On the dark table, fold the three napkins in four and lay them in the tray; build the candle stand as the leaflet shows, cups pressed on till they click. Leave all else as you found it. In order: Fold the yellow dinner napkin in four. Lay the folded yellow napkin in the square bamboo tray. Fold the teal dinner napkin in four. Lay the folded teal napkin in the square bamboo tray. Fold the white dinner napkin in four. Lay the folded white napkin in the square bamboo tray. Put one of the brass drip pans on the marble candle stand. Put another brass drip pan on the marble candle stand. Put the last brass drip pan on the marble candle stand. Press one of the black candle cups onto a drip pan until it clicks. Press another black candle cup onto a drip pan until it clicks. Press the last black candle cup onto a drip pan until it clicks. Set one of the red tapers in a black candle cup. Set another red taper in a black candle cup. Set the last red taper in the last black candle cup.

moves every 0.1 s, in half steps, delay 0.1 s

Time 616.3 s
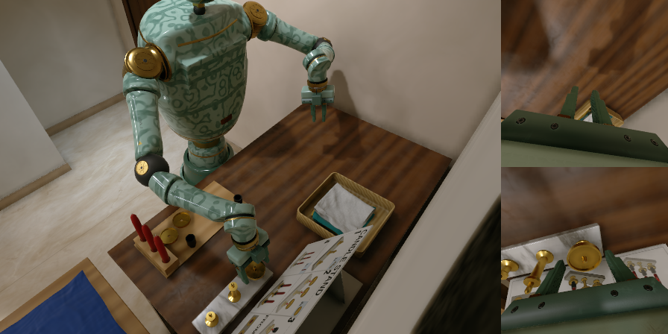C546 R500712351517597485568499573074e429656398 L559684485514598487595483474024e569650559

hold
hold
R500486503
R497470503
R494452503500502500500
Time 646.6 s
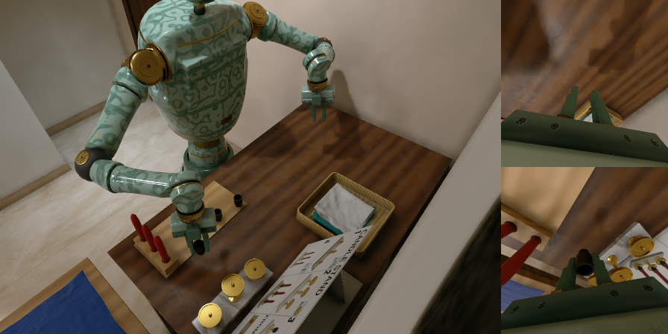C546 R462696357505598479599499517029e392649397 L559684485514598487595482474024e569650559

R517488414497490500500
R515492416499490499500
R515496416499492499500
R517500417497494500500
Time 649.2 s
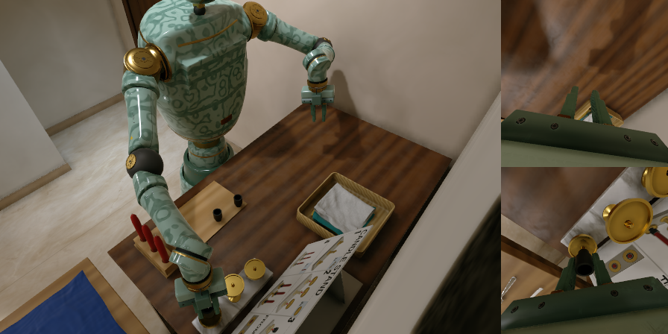C546 R470703319507598479596499527029e428646393 L559684485514598487595483474024e569650559

R499504501
R500508500
R501510501
R501508501
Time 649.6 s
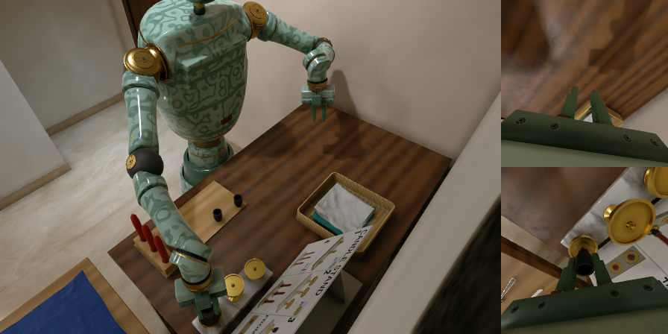C546 R470704319507598479596499527029e429646393 L559684485514598487595483474024e569650559

R500506503
R499504501
hold
hold
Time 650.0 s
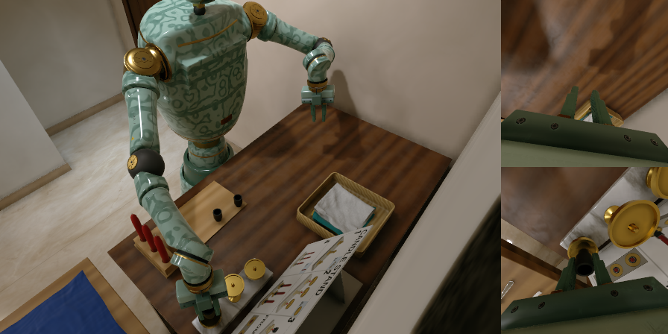C546 R470706320507598479596499527029e429647393 L559684485514598487595483474024e569650559

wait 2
R500500500
R500502500
R501504501
R500506503
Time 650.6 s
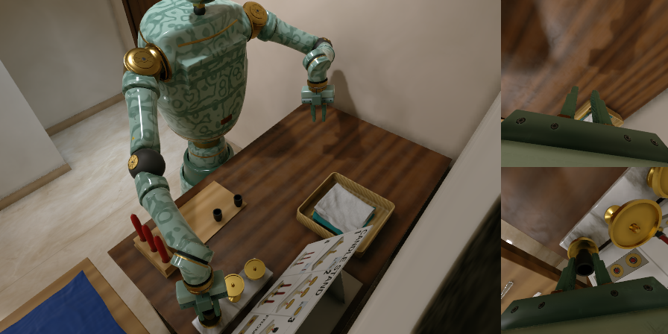C546 R471707319507598479596499527029e429647393 L559684485514598487595483474024e569650559

R499506501
hold
R499504501
hold
hold
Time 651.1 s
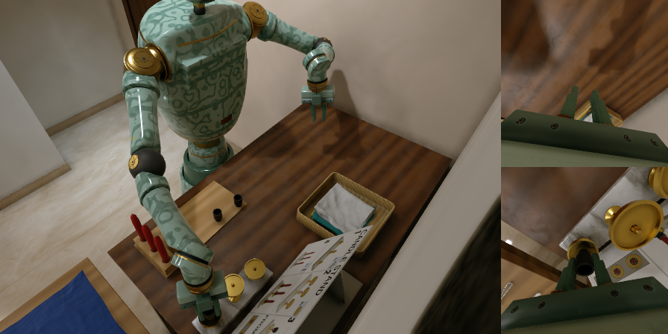C546 R471707320507597479596499527029e429647393 L559684485514598487595482474024e569650559

R499506501
R500508500
R499510501
R499512501
hold
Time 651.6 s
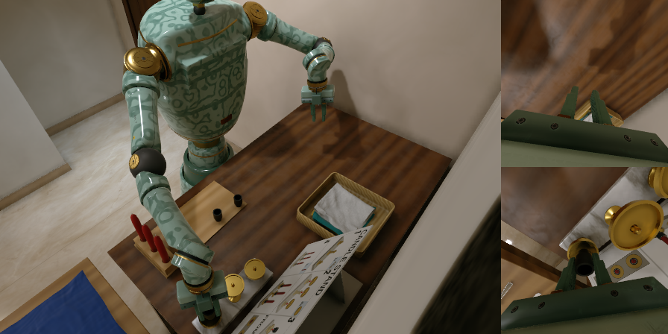C546 R471707320507597478596499527029e430647393 L559684485514598487595482474024e569650559

hold
R499514501
R499516501
R499518501
R499520501
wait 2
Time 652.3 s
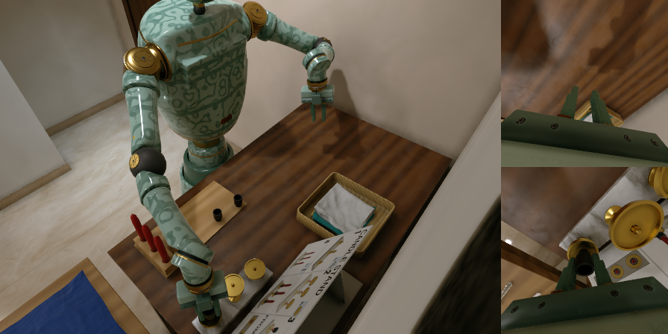C546 R471707320507597478596499527029e430647393 L559684485514598486595482474024e569650559

R499522501
R499524501
R499526501
R499528501
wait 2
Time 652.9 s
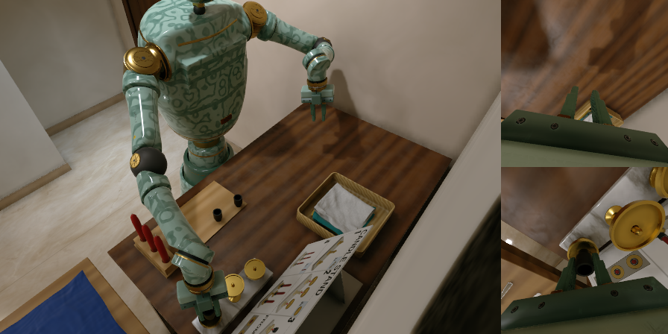C546 R471707320506597478596500527029e431647393 L559684485514598486595482474024e569650559

R499528501
R499532501
R499534501
hold
R499534501
hold
R500506494500500500500
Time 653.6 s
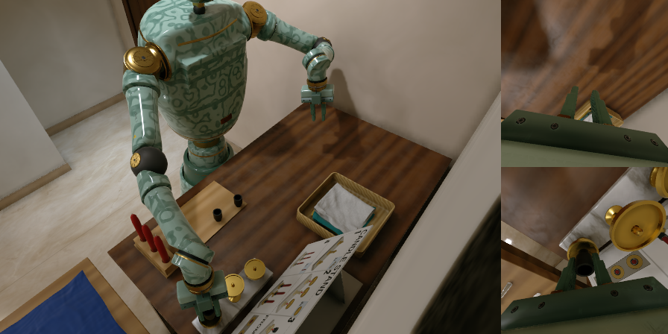C546 R471708320507597478596500527029e431647393 L559684485514598486595482474024e569650559

hold
hold
R500506497
hold
